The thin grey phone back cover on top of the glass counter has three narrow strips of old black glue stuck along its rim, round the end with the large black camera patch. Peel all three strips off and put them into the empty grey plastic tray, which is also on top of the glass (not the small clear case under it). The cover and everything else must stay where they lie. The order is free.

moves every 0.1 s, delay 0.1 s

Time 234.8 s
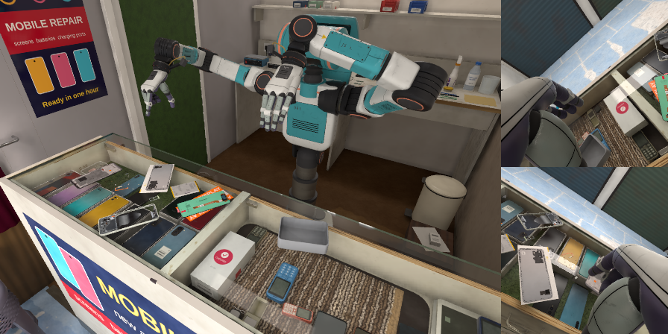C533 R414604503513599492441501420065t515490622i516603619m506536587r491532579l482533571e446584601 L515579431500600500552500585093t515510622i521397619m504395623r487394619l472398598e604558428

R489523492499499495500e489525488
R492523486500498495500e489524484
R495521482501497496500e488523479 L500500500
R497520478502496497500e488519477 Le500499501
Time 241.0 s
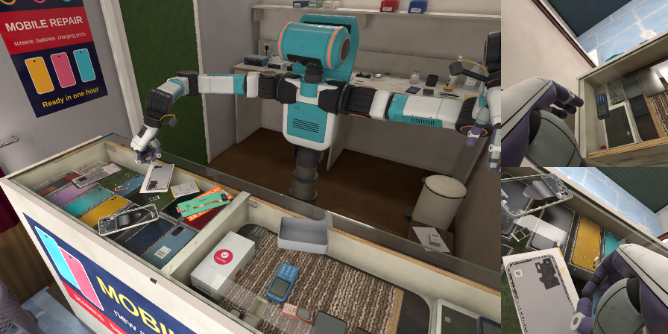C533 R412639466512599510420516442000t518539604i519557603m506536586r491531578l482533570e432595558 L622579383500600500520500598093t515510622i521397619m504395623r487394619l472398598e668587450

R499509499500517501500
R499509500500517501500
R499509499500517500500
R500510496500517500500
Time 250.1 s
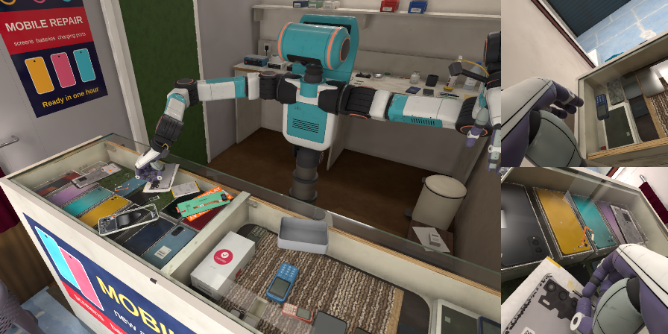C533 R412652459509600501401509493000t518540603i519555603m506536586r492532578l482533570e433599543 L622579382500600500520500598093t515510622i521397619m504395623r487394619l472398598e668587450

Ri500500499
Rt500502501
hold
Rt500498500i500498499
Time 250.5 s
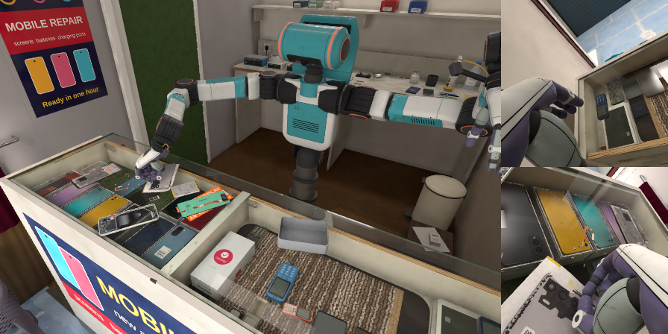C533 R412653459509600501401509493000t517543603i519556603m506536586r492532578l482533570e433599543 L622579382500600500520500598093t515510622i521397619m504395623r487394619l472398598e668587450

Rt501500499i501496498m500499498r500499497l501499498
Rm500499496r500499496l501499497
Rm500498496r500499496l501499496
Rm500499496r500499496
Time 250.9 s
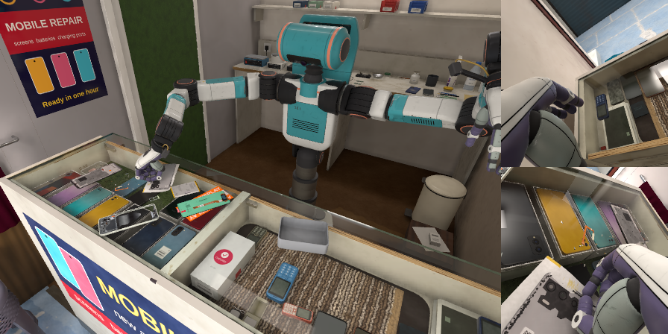C533 R412653459509600501401509493000t518542602i520555602m506535583r492531575l482532567e433600543 L622579382500600500520500598093t515510622i521397619m504395623r487394619l472398598e668587450

Rt500502500i500496499m501499496r500499496l501500497
hold
Rt501503499i501495498m500499496r500499496l501500497
Rt500502500i500497499m500499497
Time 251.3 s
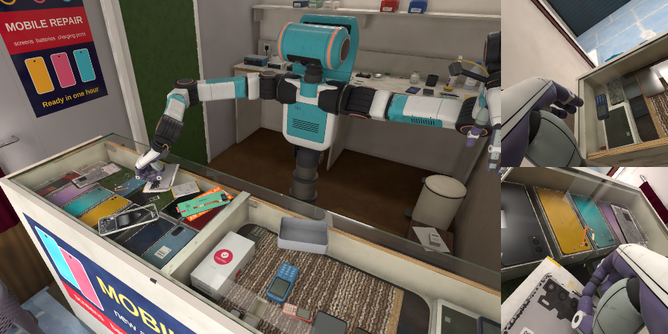C533 R412653459509600501401509494000t518541602i520554602m507534578r492530571l483531563e433599543 L622579382500600500520500598093t515510622i521397619m504395623r487394619l472398598e668587450

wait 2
R500501501m500500501l501500501
R500498501
R500497500
R501497500t501504498i501496498
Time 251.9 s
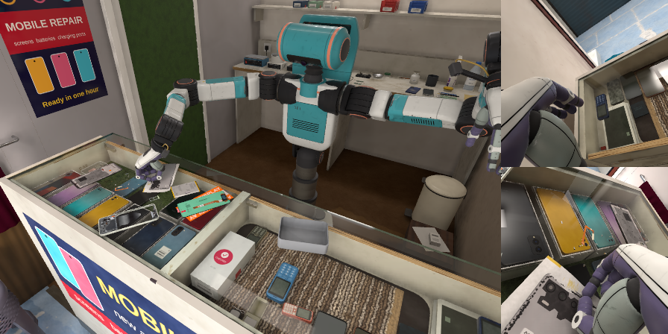C533 R412652459510600502401510494000t518541603i520554602m507533578r492529570l483531563e433599543 L622579382500600500520500598093t515510622i521397619m504395623r487394619l472398598e668587450

R501497500i501495498m500500499r499500498l501500500
R500497500t501505497i501495497m500500498l501500499
R500497500t501506497i501495496m500500497r500500497
R500497501t501507497i501494496m500500497r500500497l501500498
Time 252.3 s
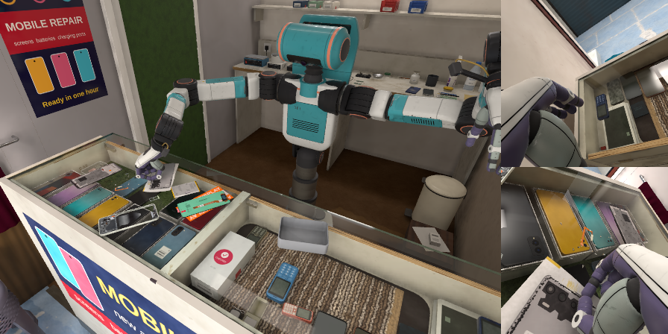C533 R412651459510600502401510494000t518542603i520552602m507533577r492529569l483531562e433599543 L622579382500600500520500598093t515510622i521397619m504395623r487394619l472398598e668587450

Rt501507496m500500497r500500497
Rt501508496i501493496m500499497r500500497l501500498
R500500500t501504498i500496498m500499496r500500496l501500496
Rt500499500i499500499m500499496r500500496l501500497
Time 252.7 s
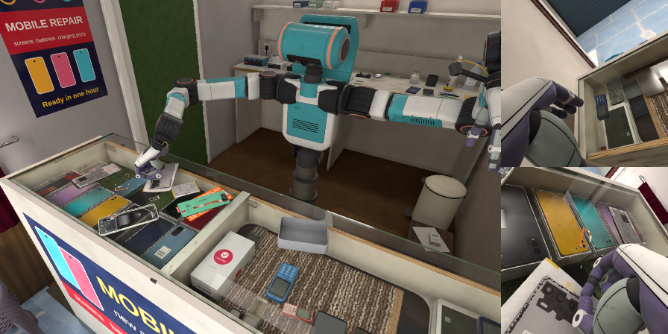C533 R412651459510600502401510493000t518543603i521552602m507533572r492529566l483531559e433599543 L622579382500600500520500598093t515510622i521397619m504395623r487394619l472398598e668587450

Rm500500501r499500499l501500501
Ri500500499m500501504r499501502l501500504
Rm500501506r499501503l501500505
Rm500501505r500501503l500500505
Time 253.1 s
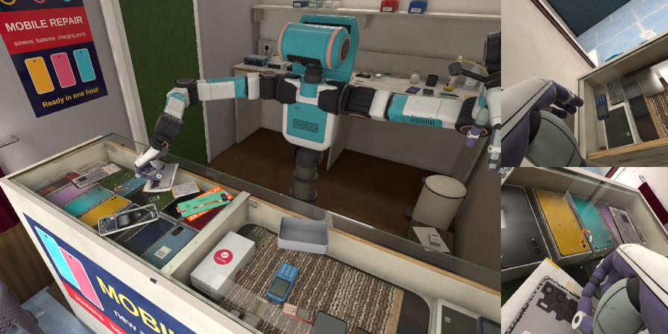C533 R412651459510600502401510493000t517541603i520553602m507533574r492530567l483531560e433599543 L622579382500600500520500598093t515510622i521397619m504395623r487394619l472398598e668587450

Rt500502499i500499499
Ri500498499m500500502r500500501
Rt501504498i501496498m500500499r500500498l501501500
Rt500502500i500498500
Rm500500499r500500498
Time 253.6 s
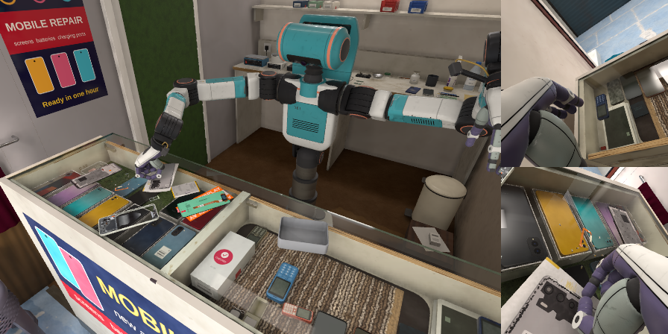C533 R412651459510600502401510493000t517542603i521553602m507533577r492530569l483531562e433599543 L622579382500600500520500598093t515510622i521397619m504395623r487394619l472398598e668587450

Rt500501500m500500501r499500500l501500501
Ri500499499l501500502
hold
Rm500500501
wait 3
Rt501502499i501498499
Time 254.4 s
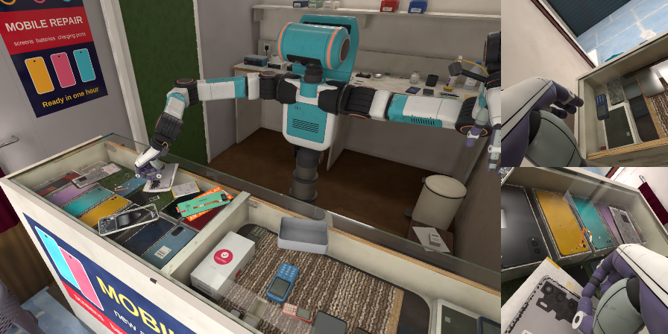C533 R412651459510600502401510493000t517541603i520553602m507533578r492530570l483531563e433599543 L622579382500600500520500598093t515510622i521397619m504395623r487394619l472398598e668587450

R500499499500499500500i500499499m500501501r500500501l500500502
R500498496499497499500t501500500i500501500m500501503r500500503l501500503
R500498495499496499500t500498500i499503501m499502507r500500505l500501506
Rt500497500i499504501m499501503r500500505l500501506
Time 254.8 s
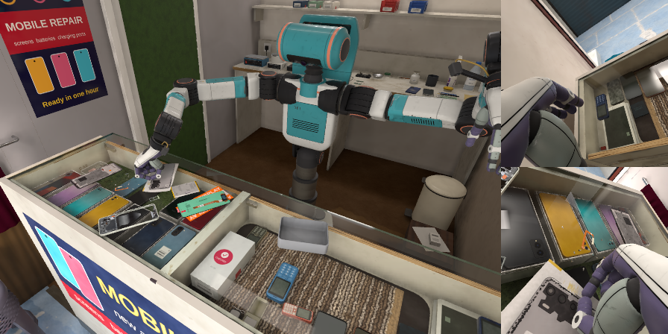C533 R412650458510599501401511490000t518541604i520555603m507534581r492530573l482531565e433599543 L622579382500600500520500598093t515510622i521397619m504395623r487394619l472398598e668587450

R500501500m500501503r500501503l500502505
Rm500501503r500501503l500501502
Rl500501502
Rm500501503
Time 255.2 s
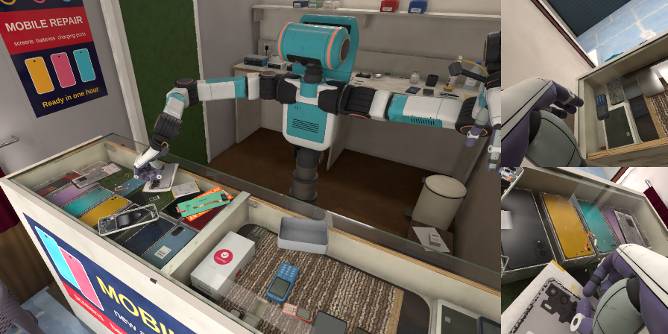C533 R412651458511599501401511489000t517539603i519558603m506536586r492531578l482532570e433599543 L622579382500600500520500598093t515510622i521397619m504395623r487394619l472398598e668587450

Rt500500501
hold
hold
hold
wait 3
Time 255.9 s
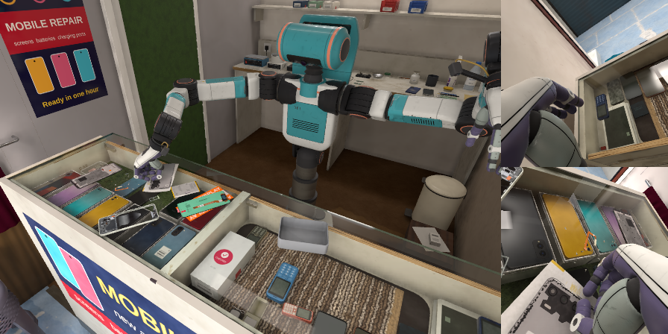C533 R412651458511599501401511489000t517539604i519558604m507536587r492531578l482532570e433599543 L622579382500600500520500598093t515510622i521397619m504395623r487394619l472398598e668587450

hold
hold
hold
hold
hold
R500500500
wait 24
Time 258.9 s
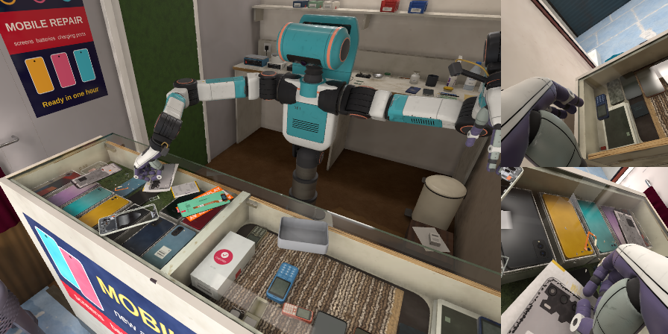C533 R412651457511599501401511489000t517539604i519558604m507536587r492531578l482532570e433599543 L622579382500600500520500598093t515510622i521397619m504395623r487394619l472398598e668587450

R500502500
R500504500
R500504500
R500503500
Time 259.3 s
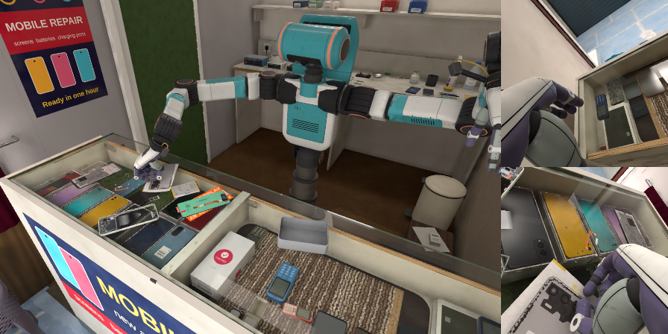C533 R412652457511599501401511489000t517539604i519558604m507536587r492531578l482532570e433600543 L622579382500600500520500598093t515510622i521397619m504395623r487394619l472398598e668587450

R500503501
R500503501
hold
Rt500499501i500500501
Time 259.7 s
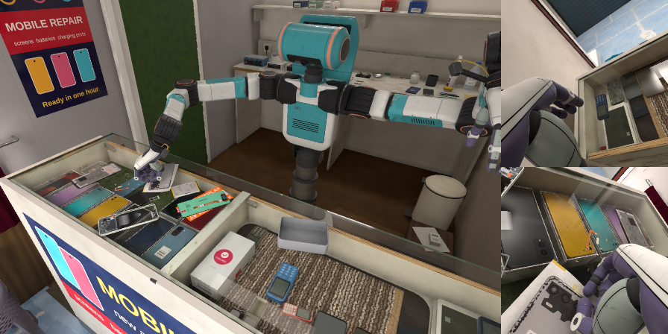C533 R412652457510599501401510489000t517539603i519557603m507536587r492531578l482532570e433600543 L622579382500600500520500598093t515510622i521397619m504395623r487394619l472398598e668587450

hold
Rt500498501
hold
hold
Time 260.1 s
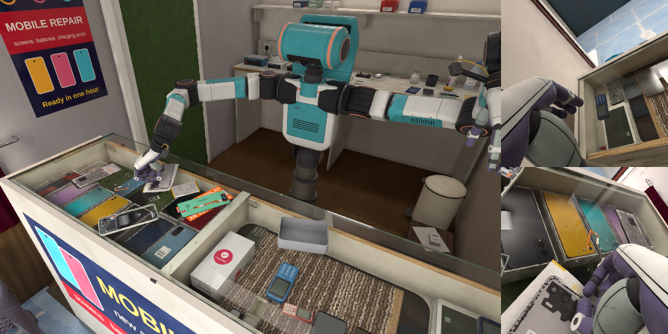C533 R412652457510599501401510489000t517539603i519557603m507536587r492531578l482532570e433600543 L622579382500600500520500598093t515510622i521397619m504395623r487394619l472398598e668587450

Ri499501502
Rt500498502
Ri499502502
hold
Rt501499502
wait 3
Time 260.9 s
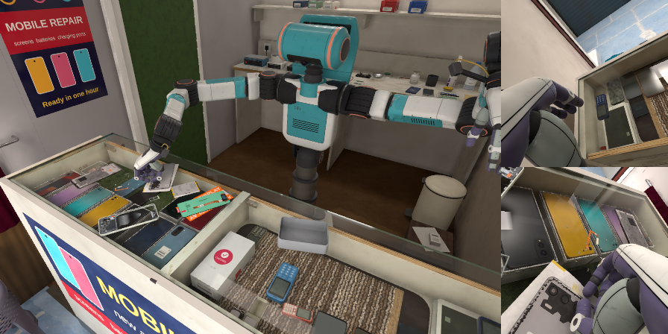C533 R412652457510599501401510489000t518539604i519557604m507536587r492531578l482532570e433600543 L622579382500600500520500598093t515510622i521397619m504395623r487394619l472398598e668587450

Ri499502501
hold
R500504501t500500501i500499500
Rt500503500i501496499
R500505501t500504500
Ri501496499
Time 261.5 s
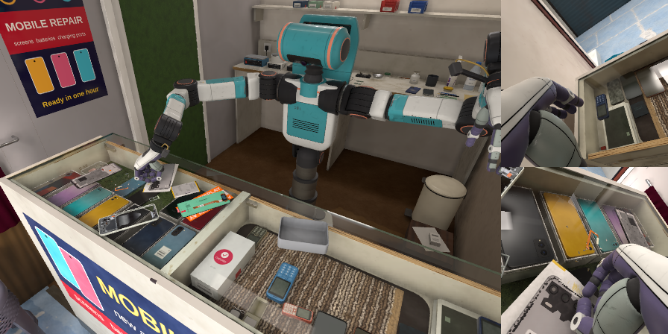C533 R412652457510599501401510489000t518541603i520555603m507536587r492531578l482532570e433600543 L622579382500600500520500598093t515510622i521397619m504395623r487394619l472398598e668587450

Ri499500500
Rt500498500i500498499r500500499
Rt501502498i501495497m500499497r500499497l501500498
Rt501501499i501496498m500498496r500499496l501499496
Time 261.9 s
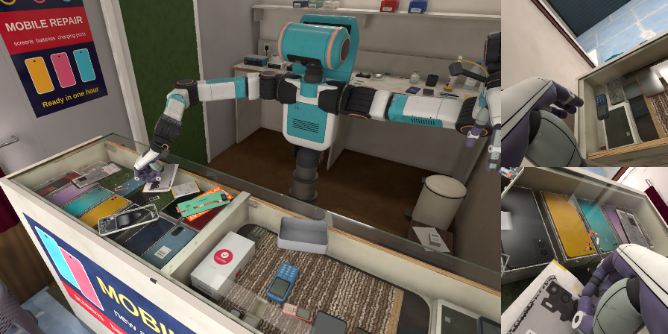C533 R412653457510599501401510489000t518541602i520554602m507536586r492531578l482532570e433600543 L622579382500600500520500598093t515510622i521397619m504395623r487394619l472398598e668587450

Rm500498496r500499496
Rt500503499i500496498m500498496r500499496l501499496
Rm500499496r500499496l501500497
Rt501504498i501495497r500499496l501500497
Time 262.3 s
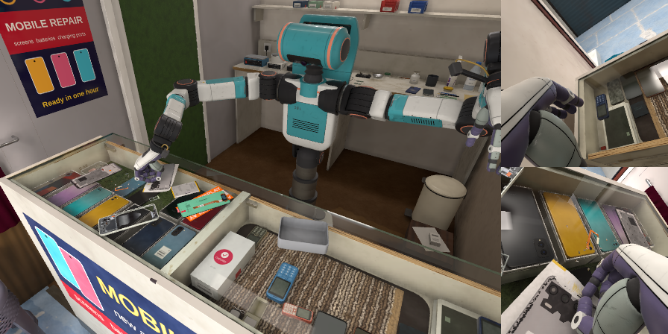C533 R412653457510599501401510489000t518541602i520554602m507534581r492530573l483531565e433600543 L622579382500600500520500598093t515510622i521397619m504395623r487394619l472398598e668587450

Rt501502499i501497498m500500498r500500497l501500499
Rr500500499l501500501
Rt500503499i500496498m500500501
Rt500504499i500495498
hold
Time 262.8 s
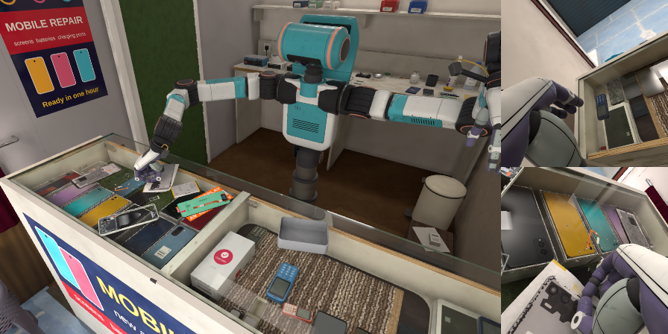C533 R412653457510599501401510489000t518540602i520553602m507534580r492530572l483531564e433600543 L622579382500600500520500598093t515510622i521397619m504395623r487394619l472398598e668587450

Rt501505498i501494497m500500499
hold
hold
R501503500500500506500t501506498
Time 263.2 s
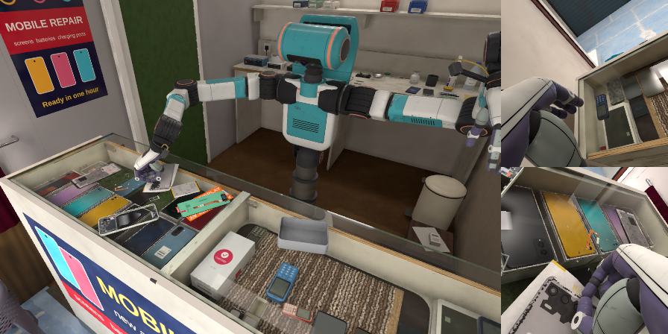C533 R412653457510599501401510489000t518540602i520553602m507534579r492530572l483531564e433600543 L622579382500600500520500598093t515510622i521397619m504395623r487394619l472398598e668587450

R502503500499500511500t501505498i501495497m500500499r499500498l501500500
R502503501499500513500
R502503501499500513500t500503500i500497499
R501503501499500508500m500500501r500500499l500500501
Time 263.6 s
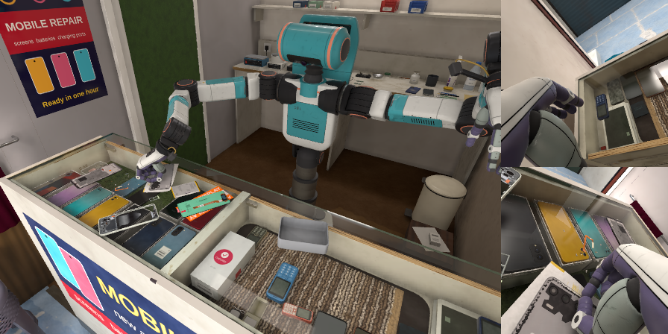C533 R412653457492600499401492490000t518541602i520552602m507534578r492530571l483531564e433601543 L622579382500600500520500598093t515510622i521397619m504395623r487394619l472398598e668587450

hold
Ri501497498
hold
hold
R500503501501500496500
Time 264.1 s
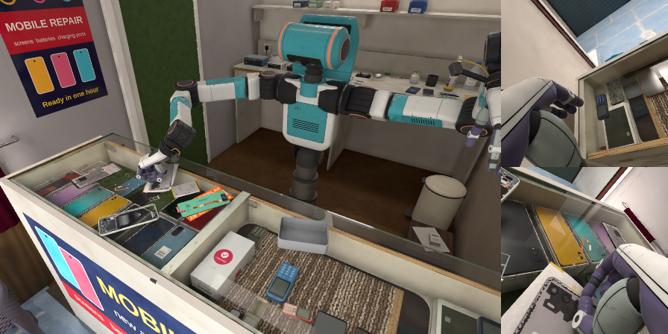C533 R412652457490599498401490490000t517542602i520552602m507533579r492530571l482531564e433601543 L622579382500600500520500598093t515510622i521397619m504395623r487394619l472398598e668587450

R499503501502500491500t500503499i500496498m500500499l501501500
R499503500502500488500m500500498r500500498
R499503501501500489500t501504498i501495497m500500497r500500497l501500499
R500503501501500493500t501505498r500500496l501500498
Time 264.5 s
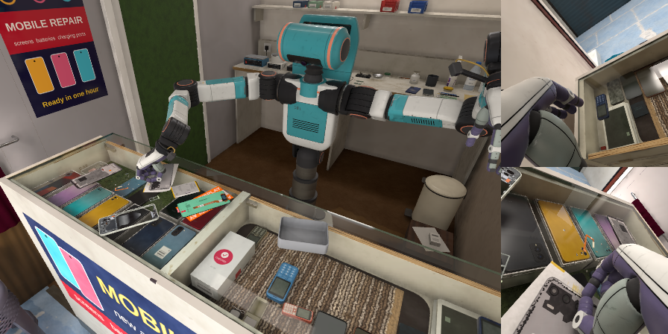C533 R412653457503600500401503490000t517542602i520552601m507534578r492530571l483531563e433600543 L622579382500600500520500598093t515510622i521397619m504395623r487394619l472398598e668587450

Rt501506497i501495497m500499497l501500498
Rt501506497i499495497m500499497r500500496l501500498
Rt501507497m500499497r500500496l501500498
Rt501508497m500500497l501500498
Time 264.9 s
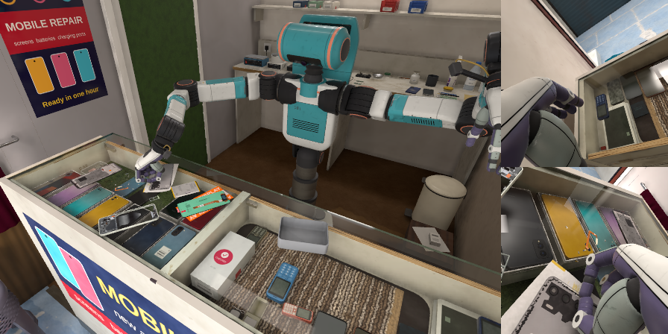C533 R412653457507600500401507490000t517542602i523550600m507533575r492530568l483531560e433600543 L622579382500600500520500598093t515510622i521397619m504395623r487394619l472398598e668587450

R500501501t501508496i498495497m500500497r499500496l501500498
Rm500500497
R500500501
R500499501i500493496r500500498
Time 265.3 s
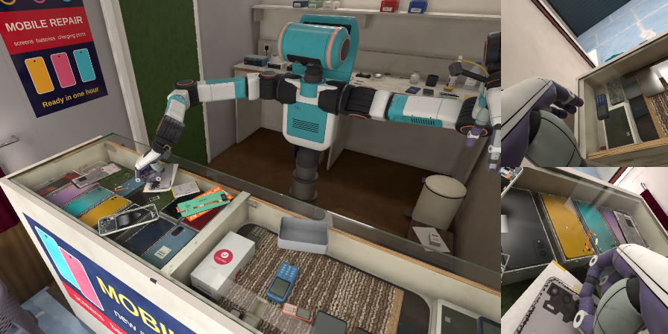C533 R412653457507600501401507490000t516543602i521551601m507533571r492529565l483531558e433600543 L622579382500600500520500598093t515510622i521397619m504395623r487394619l472398598e668587450

R500498500l501500500
R500498500i501493495
R500498500t502508496
R500498501m500500499
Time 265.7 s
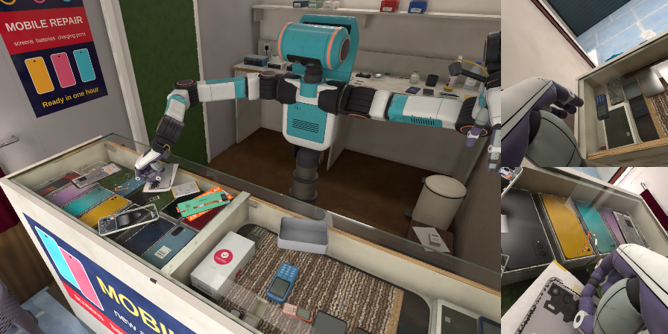C533 R412652457507600501401507490000t516542602i520551602m507533570r492529564l483531557e433600543 L622579382500600500520500598093t515510622i521397619m504395623r487394619l472398598e668587450

R500497501
hold
Rt502507496i501494496m500500499r500499498l500500498
Rt501501500i500500499m500499498r500499497
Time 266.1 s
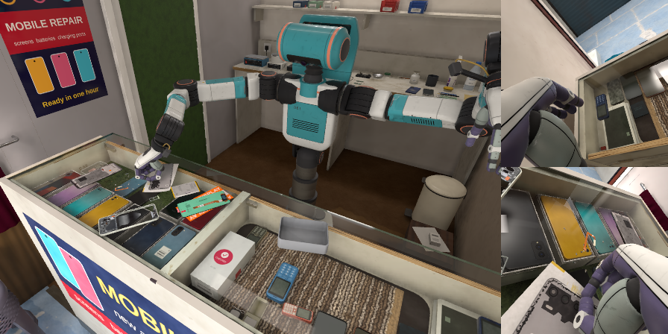C533 R412651458507600501401507490000t516542603i520551602m507533570r492529564l483531557e433600543 L622579382500600500520500598093t515510622i521397619m504395623r487394619l472398598e668587450

Rt501500500m500500501r499500500l501500501
Rt501500500i500500499m500501505r499501503l501500505
Rm500501507r499501505l501500506
Rm500501506r500501504l501501505
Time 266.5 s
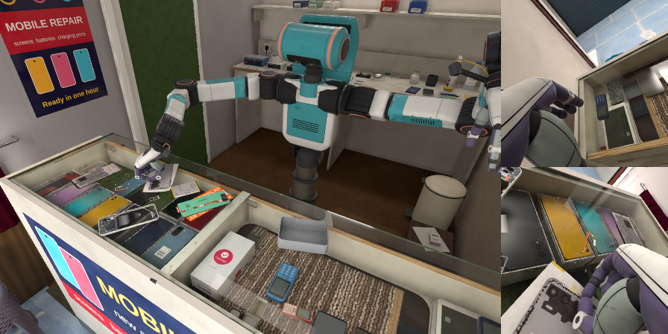C533 R412651458507600501401507490000t517541603i520553602m507533572r492529565l483531558e433600543 L622579382500600500520500598093t515510622i521397619m504395623r487394619l472398598e668587450

Rm500501504l501501504
Rr500500501
Rm500500502
R500499500r499500500
Rl501500502
hold
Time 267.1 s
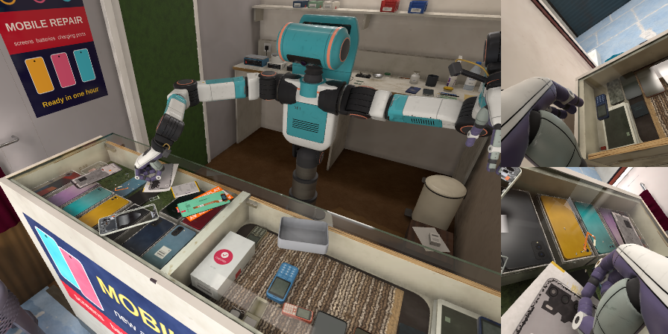C533 R412651457507600501401507490000t517541603i520553602m507533578r492530570l483531563e433600543 L622579382500600500520500598093t515510622i521397619m504395623r487394619l472398598e668587450

hold
Rr500500499
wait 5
Ri500498499
Rt501502499
hold
hold
hold
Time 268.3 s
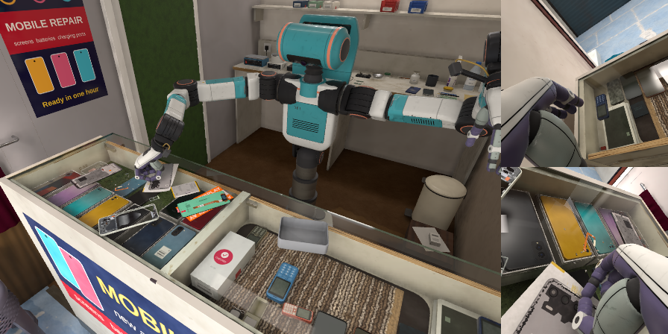C533 R412651457507600501401507490000t517541603i520552602m507533578r492530570l483531563e433600543 L622579382500600500520500598093t515510622i521397619m504395623r487394619l472398598e668587450

hold
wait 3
R501497498500497498500
R501495495500494497500t501501500i499500500m500501502r500500501l500501502
R501495493500496498500t500499500i499503501m499502506r500501503l500500504
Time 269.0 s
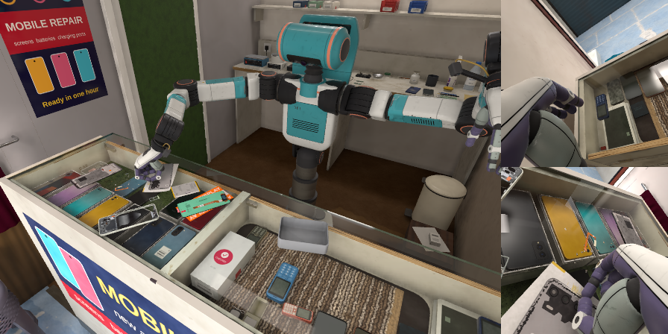C533 R412651457509600501401509487000t517541603i520552602m507533578r492530571l483531563e433600543 L622579382500600500520500598093t515510622i521397619m504395623r487394619l472398598e668587450

R502498492t500497501i499505502m499501503r500500505l500500505e501496493
R502500492t500498501m500501503r499500505l500500505
R502501494m500501503r499501503
R501503498r500501502l500501502
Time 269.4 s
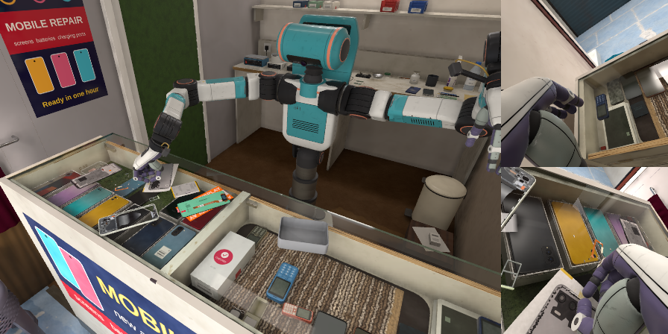C533 R413650453510600501402510485000t517539604i519557603m507535583r491530576l482531568e434599540 L622579382500600500520500598093t515510622i521397619m504395623r487394619l472398598e667587450

R500503500m500501503r500501501l500501502
Rm500501502
Rl500501501
hold
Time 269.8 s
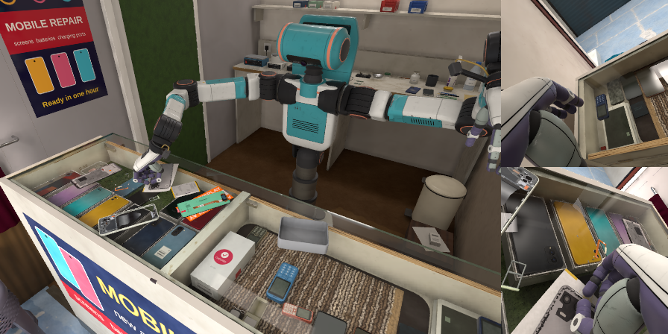C533 R413651453510600501402510485000t517539604i519557604m507536586r491531578l482532570e434599540 L622579382500600500520500598093t515510622i521397619m504395623r487394619l472398598e667587450

hold
hold
hold
hold
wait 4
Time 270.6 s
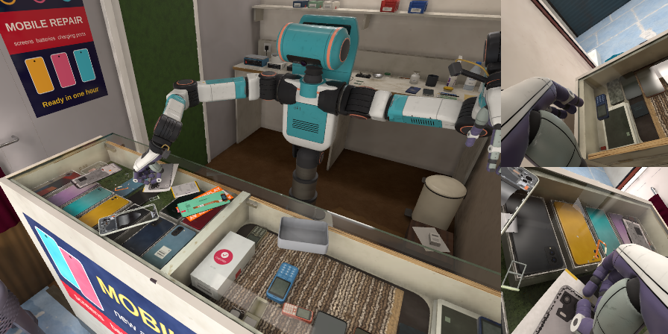C533 R413651453510600501402510485000t517539604i519557604m507536586r491531578l481532570e434599540 L622579382500600500520500598093t515510622i521397619m504395623r487394619l472398598e667587450

hold
hold
hold
hold
hold
